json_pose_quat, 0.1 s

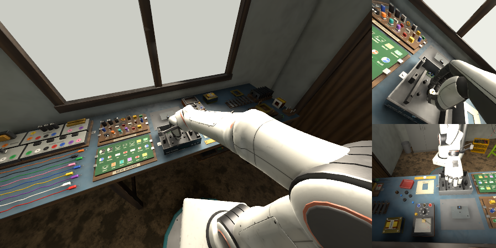R 484 250 28, 3 -3 -100, 90 44 1, 14, tips 22 48 177, 34 82 178, 8 84 178, -14 61 80, -31 60 72. Base. Head 4 45. Camera 21 163 606, 70 5 -71, 8 -100 0
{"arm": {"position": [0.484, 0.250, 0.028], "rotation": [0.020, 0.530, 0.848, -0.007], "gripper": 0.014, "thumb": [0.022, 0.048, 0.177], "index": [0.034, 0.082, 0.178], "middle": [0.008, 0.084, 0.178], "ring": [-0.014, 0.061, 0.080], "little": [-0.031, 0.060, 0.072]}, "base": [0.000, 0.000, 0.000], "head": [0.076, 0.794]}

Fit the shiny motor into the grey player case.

{"arm": {"position": [0.484, 0.247, 0.026], "rotation": [0.003, 0.530, 0.848, 0.001], "gripper": 0.000, "thumb": [0.023, 0.060, 0.173], "index": [0.033, 0.077, 0.176], "middle": [0.008, 0.077, 0.175], "ring": [-0.015, 0.061, 0.079]}, "head": [0.077, 0.794]}
